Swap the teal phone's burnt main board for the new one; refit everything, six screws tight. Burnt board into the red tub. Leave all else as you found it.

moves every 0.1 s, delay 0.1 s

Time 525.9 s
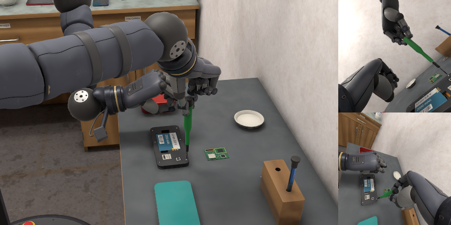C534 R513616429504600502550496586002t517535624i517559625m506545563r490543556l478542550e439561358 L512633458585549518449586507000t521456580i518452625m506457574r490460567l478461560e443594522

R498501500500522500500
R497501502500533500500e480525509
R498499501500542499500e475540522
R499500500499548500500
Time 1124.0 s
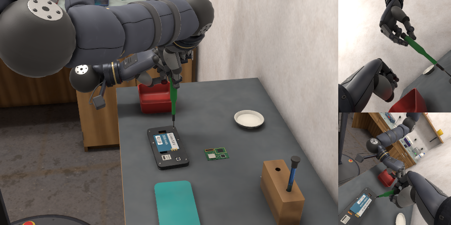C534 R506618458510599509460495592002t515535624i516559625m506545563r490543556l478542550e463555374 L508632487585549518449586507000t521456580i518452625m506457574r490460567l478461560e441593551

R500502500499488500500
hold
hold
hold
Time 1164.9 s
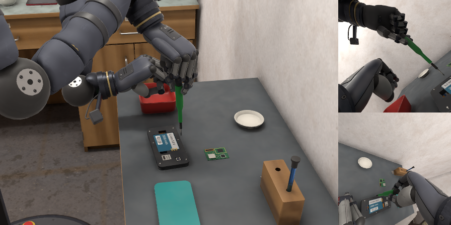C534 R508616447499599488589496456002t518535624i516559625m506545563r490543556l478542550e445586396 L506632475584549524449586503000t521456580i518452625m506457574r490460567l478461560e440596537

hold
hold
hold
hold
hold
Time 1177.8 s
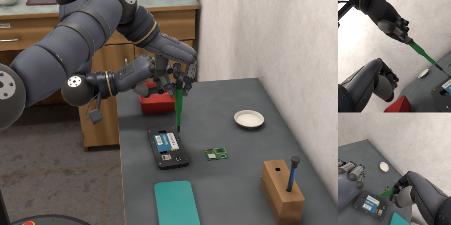C534 R508618447507599486597496523002t517535624i516559625m506545563r490543556l478542550e442577376 L506632475584549524449586503000t521456580i518452625m506457574r490460567l478461560e440595537

R499505499500498501500
hold
hold
R500505499500496501500e502496495
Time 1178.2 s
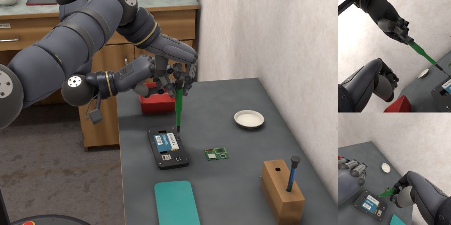C534 R508618447508599487596496526002t517535624i516559625m506545563r490543556l478542550e442577376 L506632476584549524449586503000t521456580i518452625m506457574r490460567l478461560e440595537

R500505499499492501500
R499505498499489501500
R499505499500486501500
R499505499500487500500
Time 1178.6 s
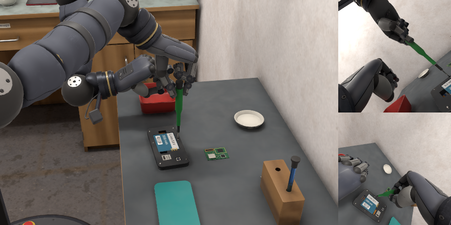C534 R508618447509599487592497538002t517535624i516559625m506545563r490543556l478542550e443574372 L506632476584549524449586503000t521456580i518452625m506457574r490460567l478461560e440596537

R499505498500490500500
hold
R500505499500498501500
hold
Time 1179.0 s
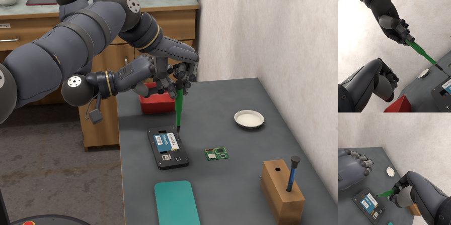C534 R508618447511599489587496549002t517535624i516559625m506545563r490543556l478542550e443572369 L506632475584549524449586503000t521456580i518452625m506457574r490460567l478461560e440596537

hold
R499505499500494501500
R499505499500486501500t499519493i504478491
R499505499499478501500
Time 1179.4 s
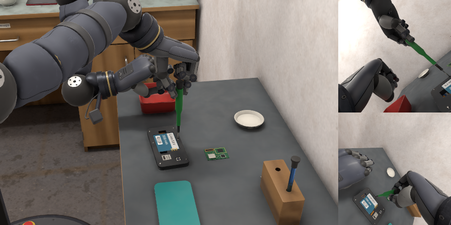C534 R508618447511599489585496552002t517535624i516559625m506545563r490543556l478542550e443571369 L506632476584549524449586503000t521456580i518452625m506457574r490460567l478461560e440596537

R499505498499472501500
R500505498500469501500
R500504498500470501500t505520493
R500504498500475501500
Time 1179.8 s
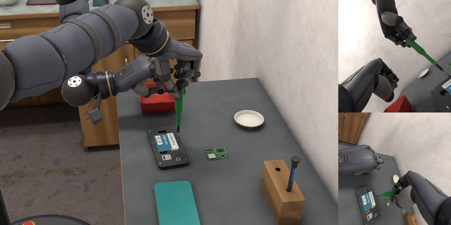C534 R508618447514599493560497580002t512535624i516559625m506545563r490543556l478542550e446563363 L506632475584549524449586503000t521456580i518452625m506457574r490460567l478461560e440596537

R500504499500482501500e510484497
R500504499500490501500e506491499
Re502497500
hold
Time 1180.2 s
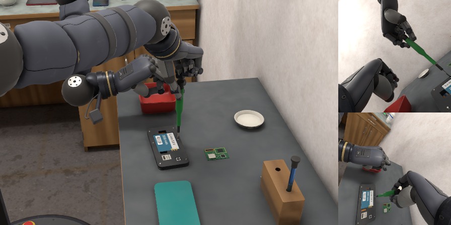C534 R508618447515599498536496593002t513535624i516559625m506545563r490543556l478542550e450556361 L506632476584549524449586503000t521456580i518452625m506457574r490460567l478461560e440595537

hold
hold
hold
R499502499t505520493i504480492
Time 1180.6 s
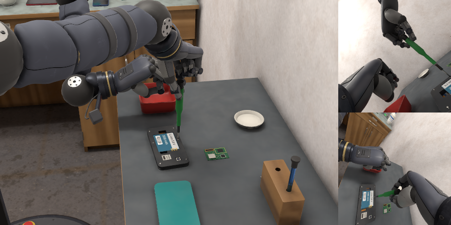C534 R508618447515599498536496593002t513535624i516559625m506545563r490543556l478542550e450556361 L506632475584549524449586503000t521456580i518452625m506457574r490460567l478461560e440595537

R499500499
R500498499
R500497499500502500500
R499497500500512500500t506519493i495482492
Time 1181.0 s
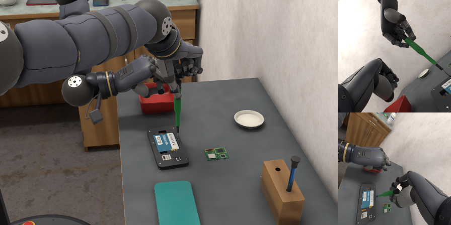C534 R508618447515599498536497593001t513535624i524557625m506545563r490543556l478542550e450555361 L506632475584549524449586503000t521456580i518452625m506457574r490460567l478461560e440595537

R497498502501523500500
R497499503500536499500t509518494e480536513
R499500502500546499500i503483493
R501500501500553499500
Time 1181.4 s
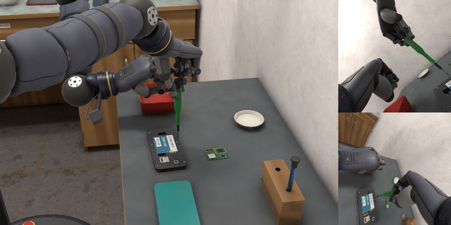C534 R507617447514599493563496578003t517534624i516558625m506545563r490543556l478542550e445563363 L506632475584549524449586503000t521456580i518452625m506457574r490460567l478461560e440595537

R502499501500556499500t501520493
R502499502499557500500
R502500502499556500500t499519493
R501500501499547500500e508520553
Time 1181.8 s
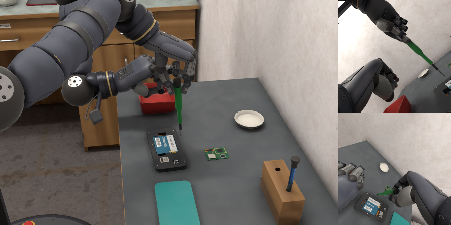C534 R508617447505599486600496509002t520534624i516559625m506545563r490543556l478542550e441581381 L506632475584549524449586503000t521456580i518452625m506457574r490460567l478461560e440595537

R499500501499535500500
R500499500499520500500
R500500500499508501500t499518493
R500501500
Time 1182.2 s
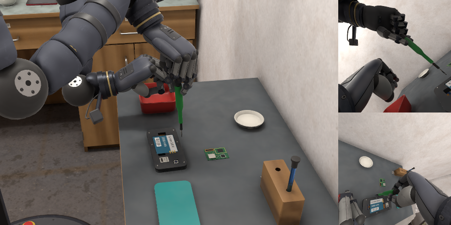C534 R508617447498599485590496457002t519534624i516559625m506545563r490543556l478542550e444587398 L506632476584549524449586502000t521456580i518452625m506457574r490460567l478461560e440595537

R500501500
hold
hold
hold
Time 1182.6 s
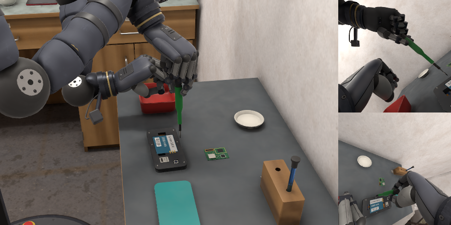C534 R508617447497599485589496455003t518534624i516559625m506545563r490543556l478542550e444587399 L506632475584549524449586503000t521456580i518452625m506457574r490460567l478461560e440595537

hold
Rt499518494
hold
hold
hold
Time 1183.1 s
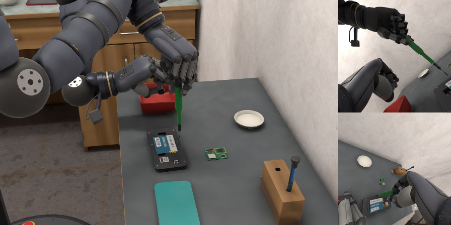C534 R508617447497599485589496455003t516534624i516559625m506545563r490543556l478542550e444587399 L506632475584549524449586503000t521456580i518452625m506457574r490460567l478461560e440595537

hold
hold
hold
hold
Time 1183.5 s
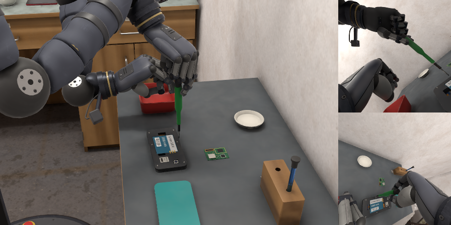C534 R508617447497599485589496455003t516534624i516559625m506545563r490543556l478542550e444587399 L506632475584549524449586503000t521456580i518452625m506457574r490460567l478461560e440595537

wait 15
R499500496
R499500492501500501500
R499500493
hold
hold
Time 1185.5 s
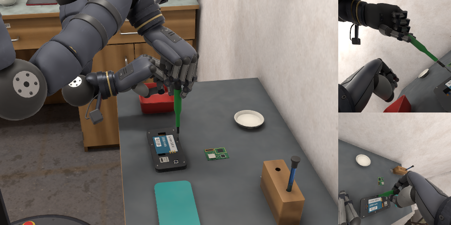C534 R507617445496599486589497455003t516534624i516559625m506545563r490543556l478542550e443587397 L506632475584549524449586503000t521456580i518452625m506457574r490460567l478461560e440595537

R500501501
hold
hold
R499500500
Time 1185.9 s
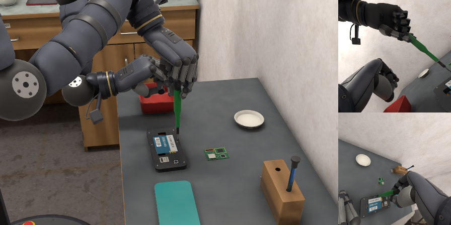C534 R507617445496599486589497455003t516534624i516559625m506545563r490543556l478542550e443587397 L506632476584549524449586503000t521456580i518452625m506457574r490460567l478461560e440595537

hold
R499501500t500519493
R499502500
hold
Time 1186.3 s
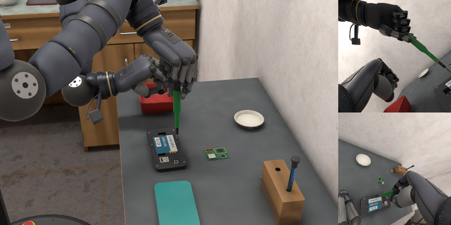C534 R507618445496599486589497455003t515534624i516559625m506545563r490543556l478542550e443587397 L506632475584549524449586503000t521456580i518452625m506457574r490460567l478461560e440595537

R500502500
hold
hold
R500499500500500501500
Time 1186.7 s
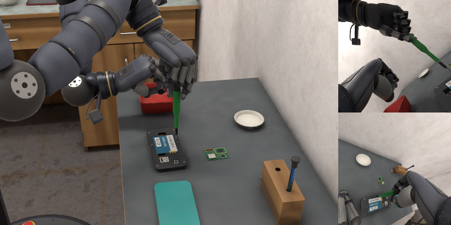C534 R507618445496599486589497455002t514534624i516559625m506545563r490543556l478542550e443587397 L506632475584549524449586503000t521456580i518452625m506457574r490460567l478461560e440595537

R500497500
R500497500t503518494
hold
hold
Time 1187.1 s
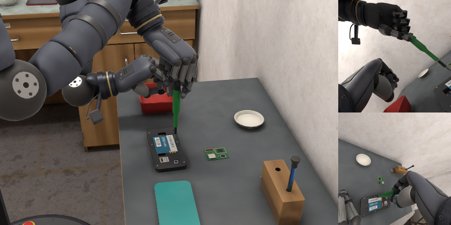C534 R507617445495599486589498455003t514534624i516559625m506545563r490543556l478542550e443587397 L506632475584549524449586503000t521456580i518452625m506457574r490460567l478461560e440595537

hold
Rt504519493
hold
hold
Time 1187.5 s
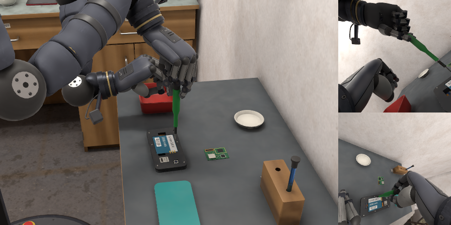C534 R507617445495599486589498455003t515534624i516559625m506545563r490543556l478542550e443587397 L506632475584549524449586503000t521456580i518452625m506457574r490460567l478461560e440595537

hold
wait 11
R500500500500500499500
R501500501500500498500
hold
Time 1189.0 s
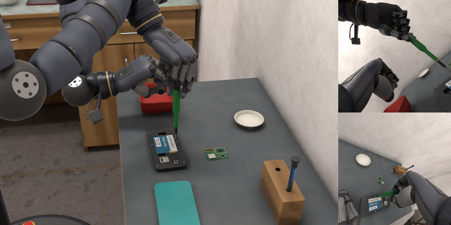C534 R507617445496599486589497455003t515534624i516559625m506545563r490543556l478542550e443587397 L506632475584549524449586503000t521456580i518452625m506457574r490460567l478461560e440595537

hold
hold
R500501500
hold
R500502500
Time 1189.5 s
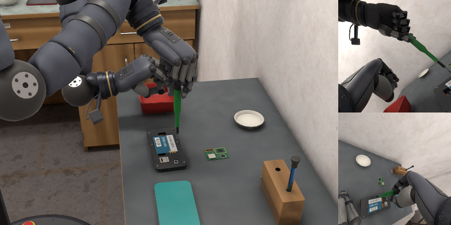C534 R507617445497599486589496455003t515534624i516559625m506545563r490543556l478542550e443587397 L506632475584549524449586503000t521456580i518452625m506457574r490460567l478461560e440595537

R500502500
R500502500
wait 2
R499499500
R500497500
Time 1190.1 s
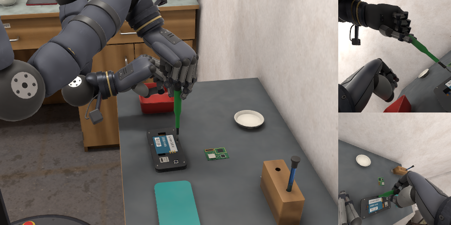C534 R507618445497599486589496455003t515534624i516559625m506545563r490543556l478542550e443587397 L506632475584549524449586503000t521456580i518452625m506457574r490460567l478461560e440595537

R500498500
R500500500
Rt504519493
R500502500
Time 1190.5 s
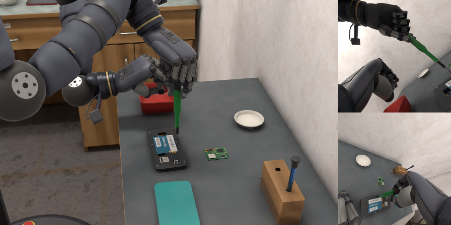C534 R507618445497599486589496455003t515534624i516559625m506545563r490543556l478542550e443587397 L506632475584549524449586503000t521456580i518452625m506457574r490460567l478461560e440595537

R500502500
hold
hold
R500499500
R500497500
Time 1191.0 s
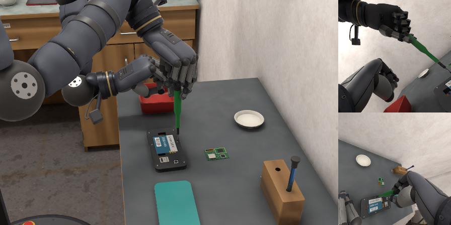C534 R507618445497599486589496455003t516534624i516559625m506545563r490543556l478542550e443587397 L506632475584549524449586503000t521456580i518452625m506457574r490460567l478461560e440595537

hold
hold
hold
R499499499
R498499499
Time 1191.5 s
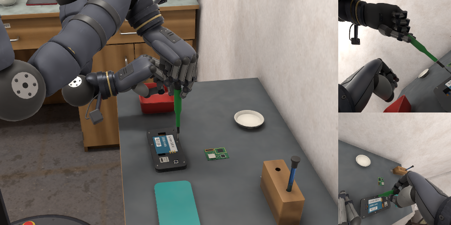C534 R507617445497599486589496455003t516534624i516559625m506545563r490543556l478542550e443587397 L506632475584549524449586503000t521456580i518452625m506457574r490460567l478461560e440595537

hold
R499502500
R500503500
R500503500
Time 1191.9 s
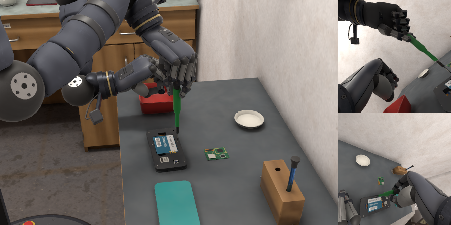C534 R507617445497599486589496455003t516534624i516559625m506545563r490543556l478542550e442588397 L506632475584549524449586503000t521456580i518452625m506457574r490460567l478461560e440595537

hold
R500501500
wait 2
R500499500
R500497500e503498497
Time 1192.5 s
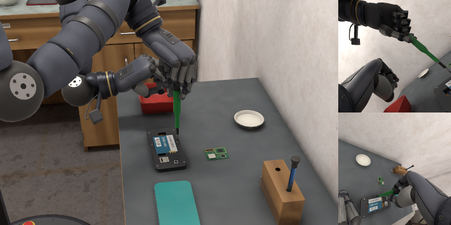C534 R507618445497599486589496455003t516534624i516559625m506545563r490543556l478542550e442588397 L506632475584549524449586503000t521456580i518452625m506457574r490460567l478461560e440595537

hold
R500500500
hold
R500502500
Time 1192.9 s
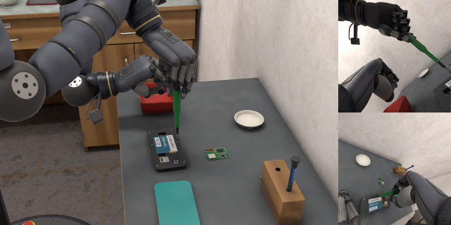C534 R507618445497599486589496455003t516534624i516559625m506545563r490543556l478542550e443587396 L506632475584549524449586503000t521456580i518452625m506457574r490460567l478461560e440595537

hold
R500501500
Rt501518493
hold
hold
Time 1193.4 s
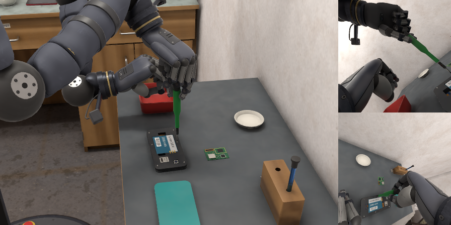C534 R507618445497599486589496455003t516534624i516559625m506545563r490543556l478542550e443587396 L506632475584549524449586503000t521456580i518452625m506457574r490460567l478461560e440595537

R500499500
R500497500
hold
R500499499
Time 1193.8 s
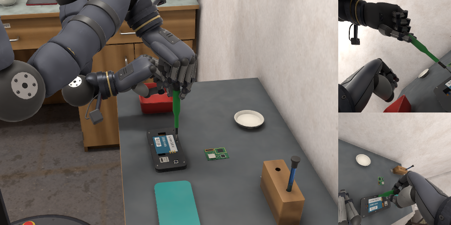C534 R507617445497599486589496455003t516534624i516559625m506545563r490543556l478542550e443587396 L506632475584549524449586503000t521456580i518452625m506457574r490460567l478461560e440595537

R499501499
R499502500
R500502500
R500502500
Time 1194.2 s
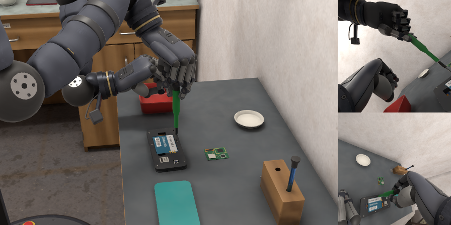C534 R507618445497599486589496455003t516534624i516559625m506545563r490543556l478542550e443587396 L506632475584549524449586503000t521456580i518452625m506457574r490460567l478461560e440595537

R500501500
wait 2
R500499500
R500496500
hold
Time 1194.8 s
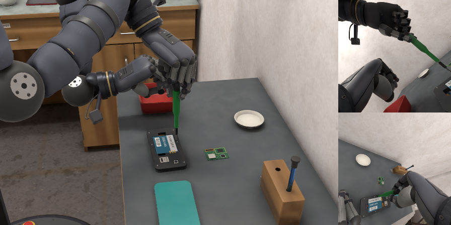C534 R507618445497599486589496455003t515534624i516559625m506545563r490543556l478542550e443587396 L506632475584549524449586503000t521456580i518452625m506457574r490460567l478461560e440595537

hold
hold
R501500500
R502500500
hold
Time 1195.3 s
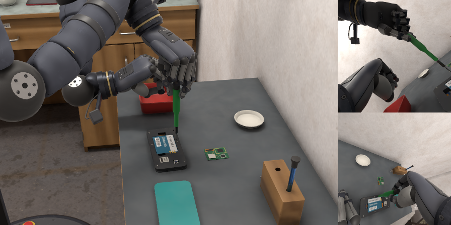C534 R507617445497599486589496455003t515534624i516559625m506545563r490543556l478542550e443587396 L506632475584549524449586503000t521456580i518452625m506457574r490460567l478461560e440595537

R501501500
R500502500
R499503500
hold
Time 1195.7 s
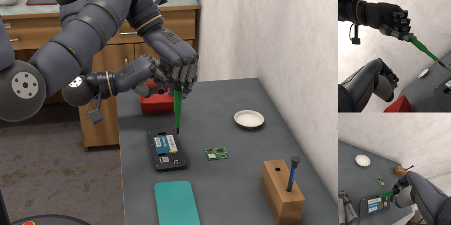C534 R507618445497599486589496455003t515534624i516559625m506545563r490543556l478542550e443587397 L506632475584549524449586503000t521456580i518452625m506457574r490460567l478461560e440595537

R500501500
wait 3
R500502500
hold
R499502500
R499503500500499500500
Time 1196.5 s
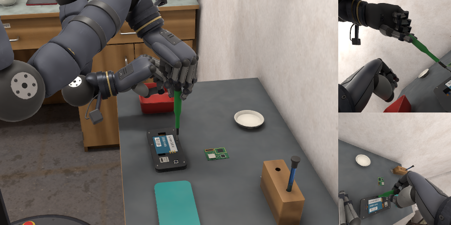C534 R507618445497599486589496455003t515534624i516559625m506545563r490543556l478542550e443587397 L506632475584549524449586503000t521456580i518452625m506457574r490460567l478461560e440595537

R499503500500493500500
R499502500500486500500
R499503499500477500500
R499503499500469501500e496487464
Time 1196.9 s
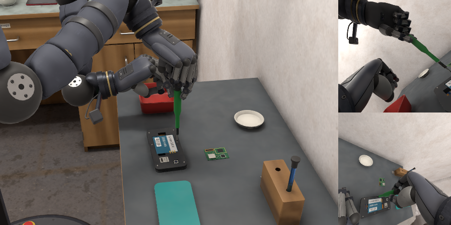C534 R507618445500599485595496468002t515534624i516559625m506545563r490543556l478542550e441586391 L506632476584549524449586503000t521456580i518452625m506457574r490460567l478461560e440595537

R499502499500466501500
R499502499500466500500
R499503499501466500500
R499503499501465501500
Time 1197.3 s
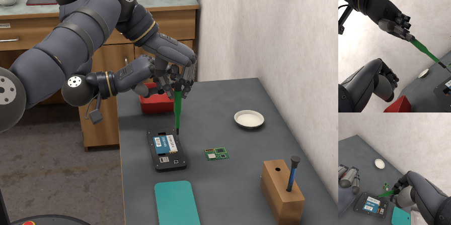C534 R507618445506599486599496510002t515534624i516559625m506545563r490543556l478542550e440581379 L506632475584549524449586503000t521456580i518452625m506457574r490460567l478461560e440596537

R499502499500465501500e502473469
R499503499500467500500
R500503499501473500500
R500502499501481501500
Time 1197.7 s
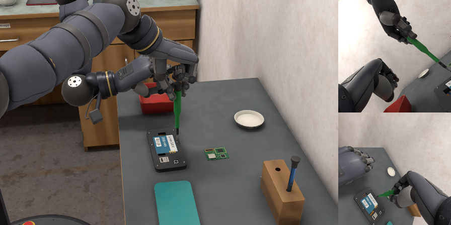C534 R507618445512599490582496557002t515534624i516559625m506545563r490543556l478542550e441570367 L506632475584549524449586503000t521456580i518452625m506457574r490460567l478461560e440595537

R499502499500489501500
R499502499500496500500
hold
hold
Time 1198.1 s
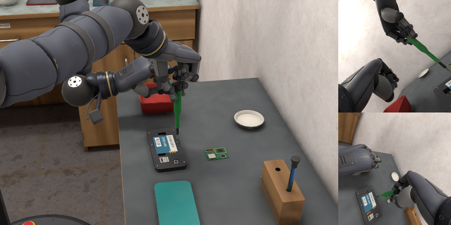C534 R507618445513599493571496571002t515534624i516559625m506545563r490543556l478542550e442566363 L506632475584549524449586503000t521456580i518452625m506457574r490460567l478461560e440595537

R500503500500493501500
R500503499500485501500
R500503498500476501500t503518494
R500503498500469500500
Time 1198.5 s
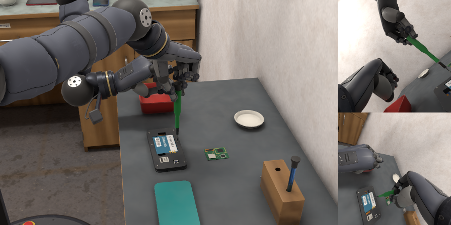C534 R507618445513599494563496578002t515534624i516559625m506545563r490543556l478542550e443563362 L506632475584549524449586503000t521456580i518452625m506457574r490460567l478461560e440595537

R500503498500467500500
R500503498500466501500
R501503499500466501500
R501503500500466500500
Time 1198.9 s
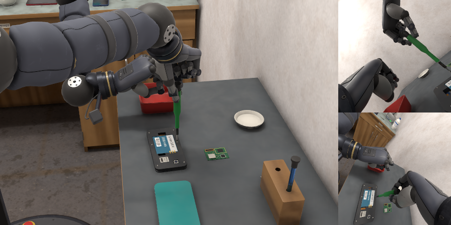C534 R507618445515599501521496598003t515534624i516559625m506545563r490543556l478542550e449554360 L506632475584549524449586503000t521456580i518452625m506457574r490460567l478461560e440595537

R500503500500466500500
R500502499500466501500
R500502499500472501500
R500502500500480500500
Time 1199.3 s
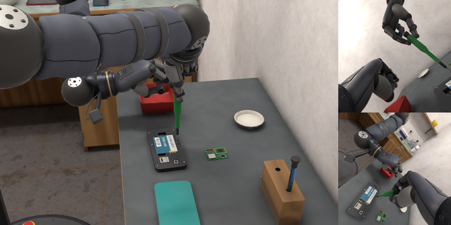C534 R507618445512599508468496595003t516534624i516559625m506545563r490543556l478542550e458554368 L506632475584549524449586503000t521456580i518452625m506457574r490460567l478461560e440595537

R500502500500489500500
hold
hold
R500503499500493500500
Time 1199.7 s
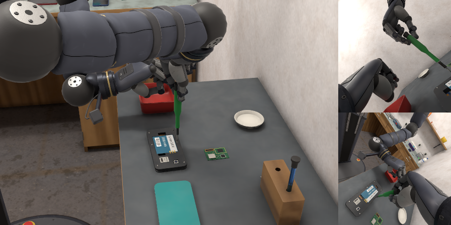C534 R508618445511599510455496589003t516534624i516559625m506545563r490543556l478542550e459555369 L506632476584549524449586503000t521456580i518452625m506457574r490460567l478461560e440595537

R500503499500485500500
R501503499499476500500
R501503500499469500500
R501503500500466501500e523495529
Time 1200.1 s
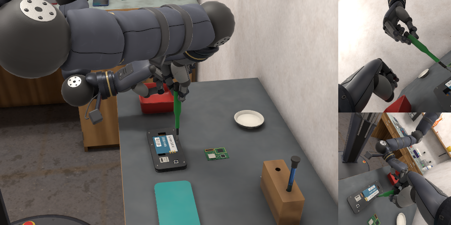C534 R507618445509599512438496579003t516534624i516559625m506545563r490543556l478542550e463555373 L506632475584549524449586503000t521456580i518452625m506457574r490460567l478461560e440595537

R501502500500466501500
R501503500499466500500
R500503500499466500500
R500502500499466500500
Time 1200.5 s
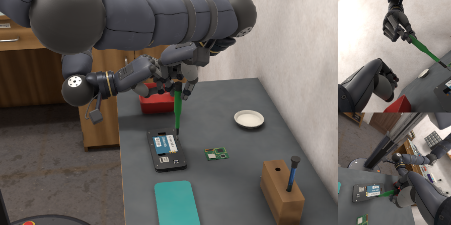C534 R508618445502599515408496540003t516534624i516559625m506545563r490543556l478542550e472552385 L506632476584549524449586503000t521456580i518452625m506457574r490460567l478461560e440596537

R500503500499467500500
R501503500500472500500e511493523
R500502500500480501500
R500502500499489500500
